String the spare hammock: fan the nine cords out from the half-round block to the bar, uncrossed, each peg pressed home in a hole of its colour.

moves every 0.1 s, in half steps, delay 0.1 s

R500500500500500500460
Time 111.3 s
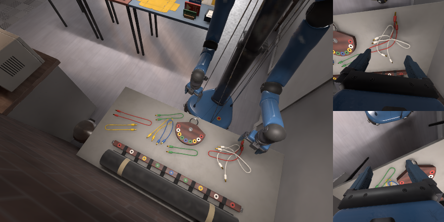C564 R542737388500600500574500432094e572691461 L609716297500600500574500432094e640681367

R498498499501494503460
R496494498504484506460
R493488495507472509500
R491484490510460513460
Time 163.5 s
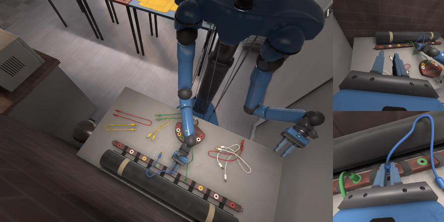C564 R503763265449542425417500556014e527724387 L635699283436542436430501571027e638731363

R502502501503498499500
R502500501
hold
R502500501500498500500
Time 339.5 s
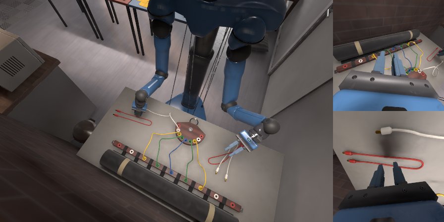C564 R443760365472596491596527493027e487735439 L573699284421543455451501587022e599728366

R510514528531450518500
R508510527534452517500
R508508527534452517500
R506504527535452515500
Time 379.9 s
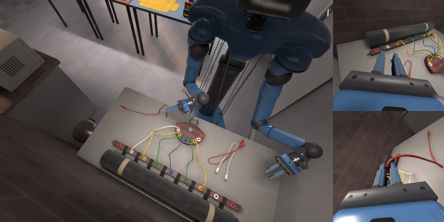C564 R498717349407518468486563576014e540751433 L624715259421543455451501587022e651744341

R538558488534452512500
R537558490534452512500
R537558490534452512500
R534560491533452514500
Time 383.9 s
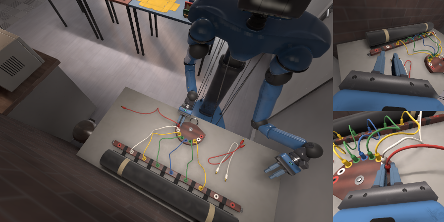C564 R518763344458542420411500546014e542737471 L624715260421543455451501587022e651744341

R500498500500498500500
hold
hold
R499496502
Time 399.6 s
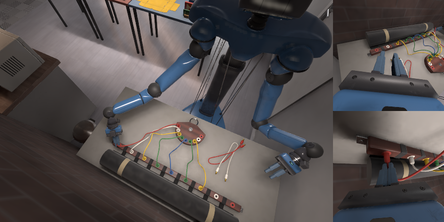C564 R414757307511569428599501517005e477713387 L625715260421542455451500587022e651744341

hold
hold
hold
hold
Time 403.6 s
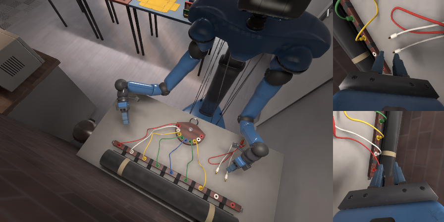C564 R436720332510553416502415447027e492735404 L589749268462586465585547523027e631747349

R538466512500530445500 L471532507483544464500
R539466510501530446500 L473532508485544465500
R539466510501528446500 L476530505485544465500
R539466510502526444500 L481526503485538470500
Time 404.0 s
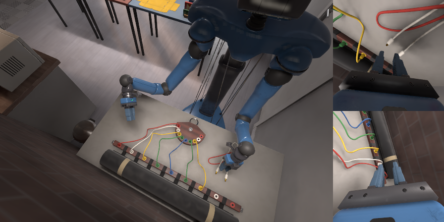C564 R445713335510549413457424452027e495737406 L583756270474590464596523487027e627747351

R537468510502526444500 L488522503489532476500
R535468509502526444500 L492520503493522482500
R535470509502526444500 L495518502496512489500
R532472507505526443500 L497514501
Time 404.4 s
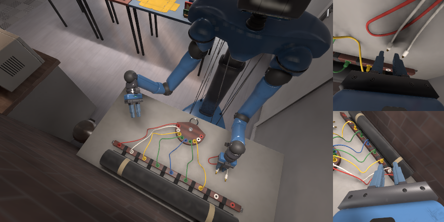C564 R453705337512545412421451464027e497738406 L580762270483591462593502462027e626748352

R529476508505526443500 L500508500
R524480506504522450500
R517486505504516460500
R510490502502510475500 L500500500
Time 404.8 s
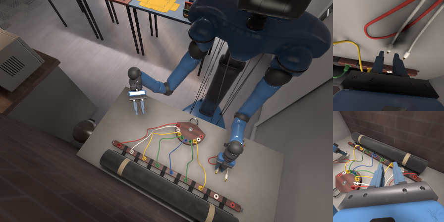C564 R459700339513543411403488480027e498738407 L579764270483591461592500460027e626748353

R504496500500504489500
R502498501
R500500500500500500500
R500500500
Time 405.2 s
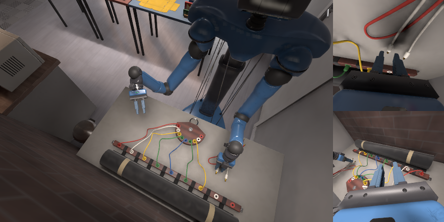C564 R461699339514542411401500484027e497738407 L579764270483591461592500460027e626748353

hold
hold
L502506501500506500500
L504514502500516500500
L506520502500520500500
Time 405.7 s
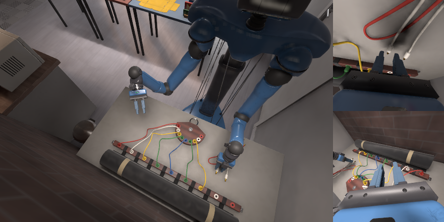C564 R461699339514542411401500484027e498738407 L579765270482591462590500457027e626748353

L504520502500516500500
L504522502500508500500
L502526501
L500524500
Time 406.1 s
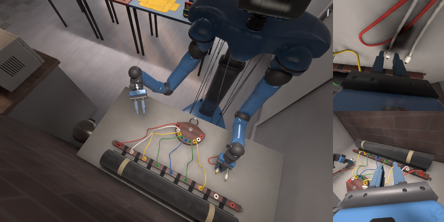C564 R461699339514542411401500484027e498738407 L580770271478591464586500449027e628749355

L498514499
L500506500
hold
hold
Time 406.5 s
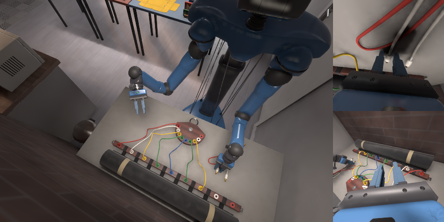C564 R461699339514542411401500484027e498738407 L580773271478591464586500449027e629749357

L500500500500500500473
hold
hold
hold
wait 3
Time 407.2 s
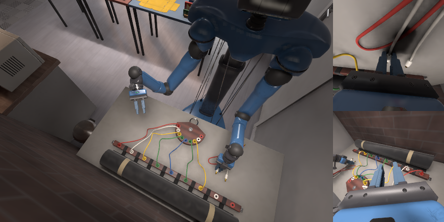C564 R461699339514542411401500484027e498738407 L580773271478591464586500449014e629749357

hold
L501492498498500499500
L500484496496500498500
L499478491493502497500
L502472486491502496500
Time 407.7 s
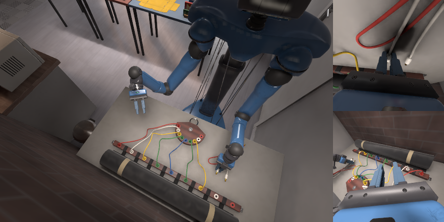C564 R461699339514542411401500484027e498738407 L580771270479590462586498448014e629749356

L503460482487500494500
L502452479486500492500
L503444477482502490500
L505434474478502491500
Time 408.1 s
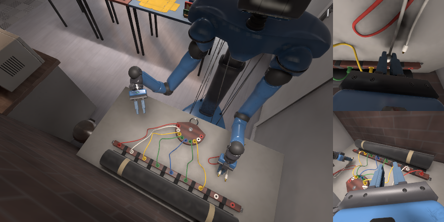C564 R461699339514542411401500484027e498738407 L581762266483587454585489448014e627748354

L506424472475500487500
L507416473473500486500
L509404473469498487500
L511396474468496484500
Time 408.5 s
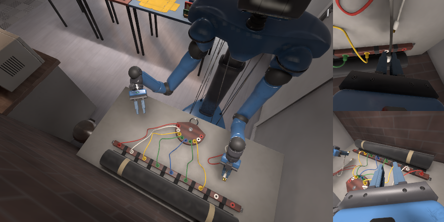C564 R461699339514542411401500484027e498738407 L582744260491577437583471452014e623747350

L511384474466496483500
L514378478463494484500
L518374484461490483500
L519372491461488483500
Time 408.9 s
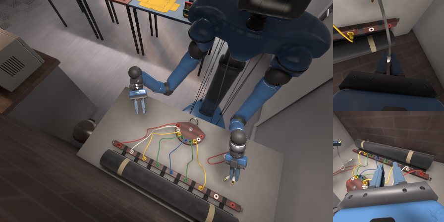C564 R461699339514542411401500484027e498738407 L585718254502558419579450466014e617744345

L520370498461486483500
L523370508463482484500
L526372520465480485500
L529376528466478488500
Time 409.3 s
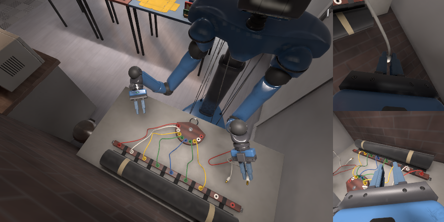C564 R461699339514542411401500484027e498738407 L590689255518532407575434492014e609739341

L532380536468476488500
L531386539472474490500
L529396543476474494500
L529406545478476495500
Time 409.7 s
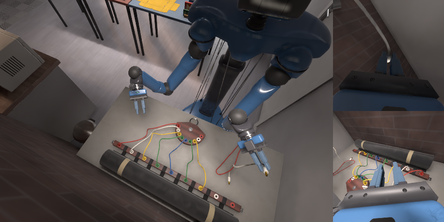C564 R461699339514542411401500484027e498738407 L596664263537509407568430520014e599733338

L527416544482478497500
L526426542484478497500
L525436539487480499500
L521446537489482500500
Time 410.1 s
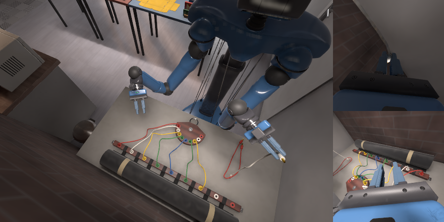C564 R461699339514542411401500484027e498738407 L602646273552497415562432540014e589726336

L517454536491484501500
L517462531494484499500
L513470525496488500500
L511478520496492500500
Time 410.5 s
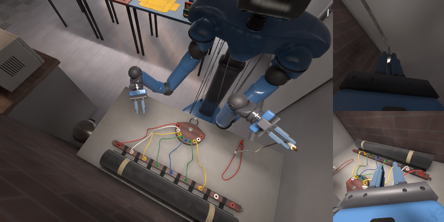C564 R461699339514542411401500484027e498738407 L606636280562492422556435551014e583720335

L507484514497494501500
L503490508
L501494503
hold
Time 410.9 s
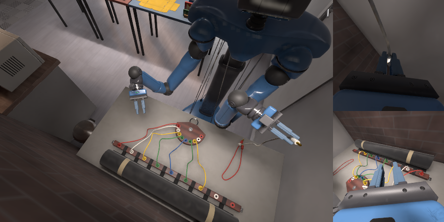C564 R461699339514542411401500484027e498738407 L607633283564491424555436554014e580717335

hold
hold
hold
hold
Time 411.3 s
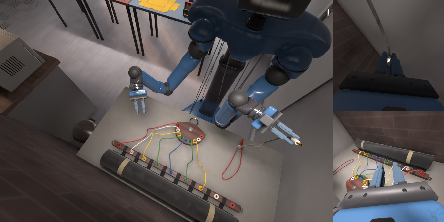C564 R461699339514542411401500484027e498738407 L607633283564491424555436554014e580717335

hold
hold
hold
hold
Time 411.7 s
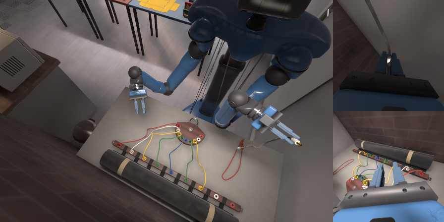C564 R461699339514542411401500484027e498738407 L607633283564491424555436554014e580717335

hold
hold
hold
hold
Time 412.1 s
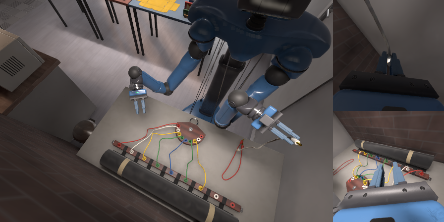C564 R461699339514542411401500484027e498738407 L607633283564491424555436554014e580717335

hold
hold
hold
hold
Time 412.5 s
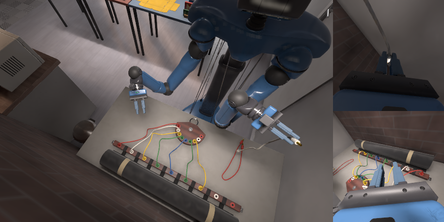C564 R461699339514542411401500484027e498738407 L607633283564491424555436554014e580717335

hold
hold
hold
hold
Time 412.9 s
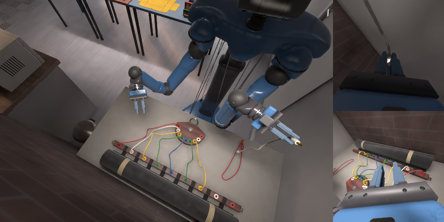C564 R461699339514542411401500484027e498738407 L607633283564491424555436554014e580717335

hold
hold
hold
hold
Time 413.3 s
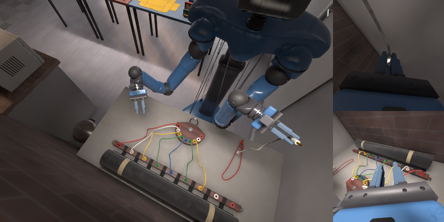C564 R461699339514542411401500484027e498738407 L607633283564491424555436554014e580717335

hold
hold
hold
hold
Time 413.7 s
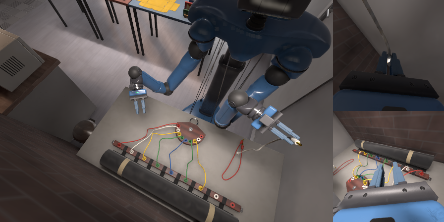C564 R461699339514542411401500484027e498738407 L607633283564491424555436554014e580717335

hold
hold
hold
hold
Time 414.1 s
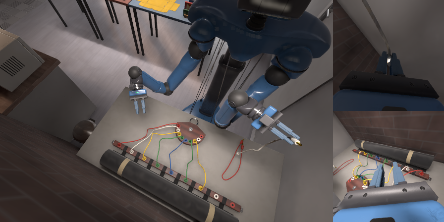C564 R461699339514542411401500484027e498738407 L607633283564491424555436554014e580717335

hold
hold
hold
hold
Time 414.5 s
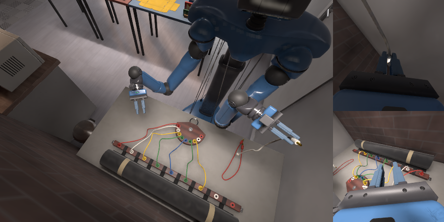C564 R461699339514542411401500484027e498738407 L607633283564491424555436554014e580717335

hold
hold
hold
hold
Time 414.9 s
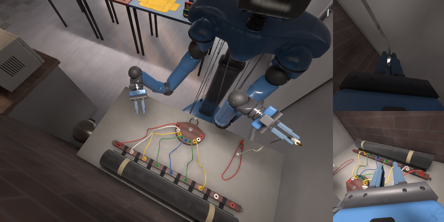C564 R461699339514542411401500484027e498738407 L607633283564491424555436554014e580717335

hold
hold
hold
hold
hold
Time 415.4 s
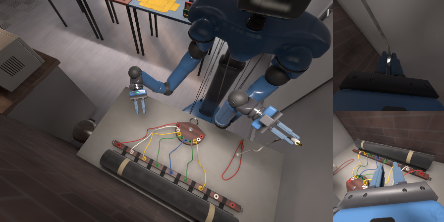C564 R461699339514542411401500484027e498738407 L607633283564491424555436554014e580717335

hold
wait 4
L506500496500498500500
L514500493500496500500
L521500487500494500500
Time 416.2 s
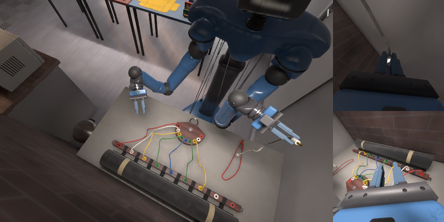C564 R461699339514542411401500484027e498738407 L608633282565491424554436554014e581717334

L525500482500492500500
L532500477500490500500
L538500473500490500500
L542504468499490497500
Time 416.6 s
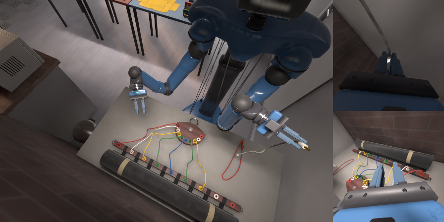C564 R461699339514542411401500484027e498738407 L613633278569491429551436557014e584717330

L543508466500488496500
L539516465501488492500
L535522465502490490500
L530528465506490487500
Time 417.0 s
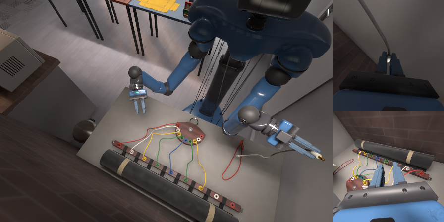C564 R461699339514542411401500484027e498738407 L622635271575489435543434561014e592719324

L525532467508490482500
L519536471508492477500
L512540477509494473500
L502546486513498471500
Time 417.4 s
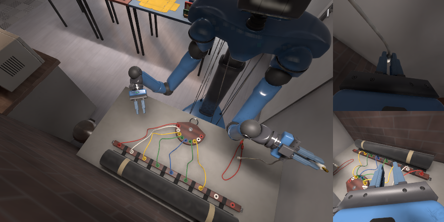C564 R461699339514542411401500484027e498738407 L628642263578481440529426561014e602726325

L490550493513502469500
L477552503515504465500
L464554513517506461500
L450558524516510457500
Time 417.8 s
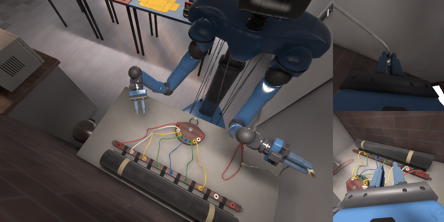C564 R461699339514542411401500484027e498738407 L626653262571469437510415552014e611737335

L441560536516514452500
L432560547515518450500
L426558555514518447500
L424558561511518448500
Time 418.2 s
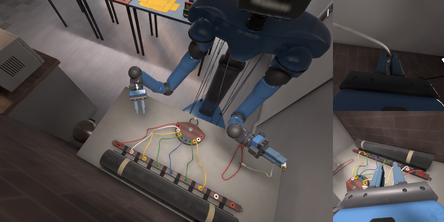C564 R461699339514542411401500484027e498738407 L613667269550456426483411542014e622748356

L422558564510520447500
L424558565509522449500
L427556564509522449500
L427560562509522449500
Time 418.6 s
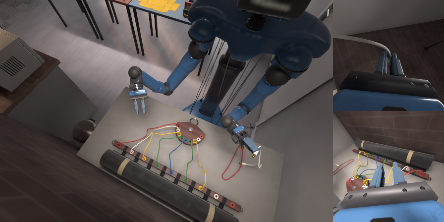C564 R461699339514542411401500484027e498738407 L596680283519449416455420539014e639752374

L430562561511522450500
L435566559512520451500
L437570556514520452500
L442572549514520452500
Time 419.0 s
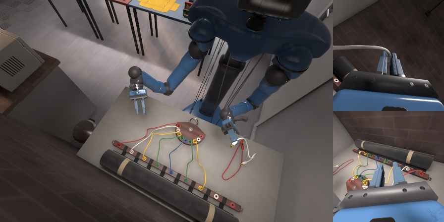C564 R461699339514542411401500484027e498738407 L581694297486455412434438542014e655750383

L445576546516518452500
L449580541518516453500
L453584534520516454500
L457586529520516454500
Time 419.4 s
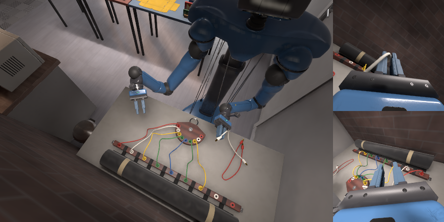C564 R461699339514542411401500484027e498738407 L569711307461476411421459546014e664748383

L460588526519518456500
L465584522517520460500
L471578518517520461500
L474572515515520465500
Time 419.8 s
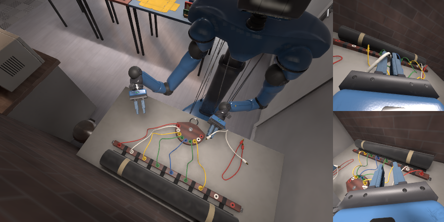C564 R461699339514542411401500484027e498738407 L560730313446503416417479553014e667747382

L477566514513522469500
L481558514512520472500
L484552513510518476500
L486548512509516480500
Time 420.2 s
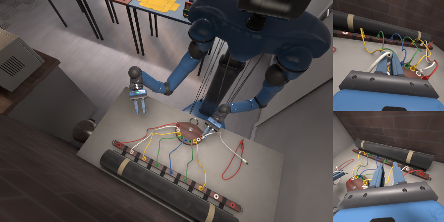C564 R461699339514542411401500484027e498738407 L554745316437526427423493563014e666747384

L490540509509512484500
L492532508508510486500
L496526505505508489500
L497518501502504494500
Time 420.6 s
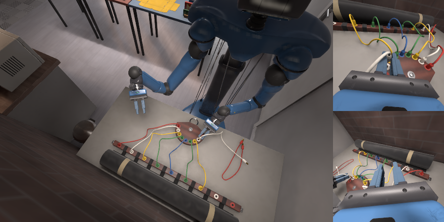C564 R461699339514542411401500484027e498738407 L552754319434539435429498571014e664748384

L499510502502500496500
L499504502
L500502500
hold
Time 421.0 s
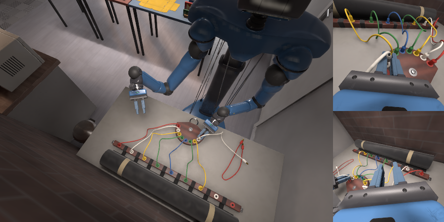C564 R461699339514542411401500484027e498738407 L552757319435542437430500572014e663748384

hold
hold
L501500503500502500500
L500502504
L501506503
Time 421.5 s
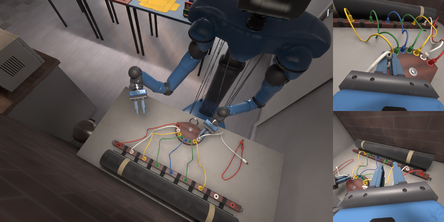C564 R461699339514542411401500484027e498738407 L552757319434542437431500572014e663748384

L502510501
L500510500
L500508500
hold
